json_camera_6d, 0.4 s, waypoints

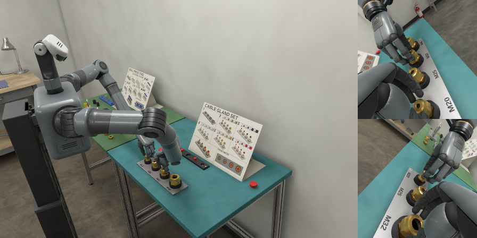R -78 255 1497, 10 89 45, -48 -35 80, 41, tips 17 18 124, 26 75 125, 6 75 125, -13 40 66. L -180 201 1624, 9 89 45, -72 -26 65, 28, tips 17 -25 123, 26 -69 125, 6 -69 125, -13 -40 66. Base. Camera 959, -9 -89 -45
{"right": {"position": [-0.078, 0.255, 1.497], "rotation": [-0.872, 0.293, -0.393, -0.480, -0.352, 0.803], "gripper": 0.041, "thumb": [0.017, 0.018, 0.124], "index": [0.026, 0.075, 0.125], "middle": [0.006, 0.075, 0.125], "ring": [-0.013, 0.040, 0.066]}, "left": {"position": [-0.180, 0.201, 1.624], "rotation": [-0.690, 0.382, -0.615, -0.719, -0.258, 0.646], "gripper": 0.028, "thumb": [0.017, -0.025, 0.123], "index": [0.026, -0.069, 0.125], "middle": [0.006, -0.069, 0.125], "ring": [-0.013, -0.040, 0.066]}, "base": [0.000, 0.000, 0.000]}

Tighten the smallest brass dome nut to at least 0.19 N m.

{"right": {"position": [-0.077, 0.254, 1.497], "rotation": [-0.229, 0.460, -0.858, -0.969, -0.022, 0.247], "gripper": 0.041, "thumb": [0.017, 0.017, 0.124], "index": [0.026, 0.075, 0.125], "middle": [0.006, 0.075, 0.125], "ring": [-0.013, 0.040, 0.066]}, "left": {"position": [-0.179, 0.201, 1.624], "rotation": [0.062, 0.448, -0.892, -0.994, 0.111, -0.013], "gripper": 0.027, "thumb": [0.017, -0.026, 0.123], "index": [0.025, -0.068, 0.124], "middle": [0.006, -0.070, 0.125], "ring": [-0.013, -0.041, 0.066]}, "base": [0.000, 0.000, 0.000]}
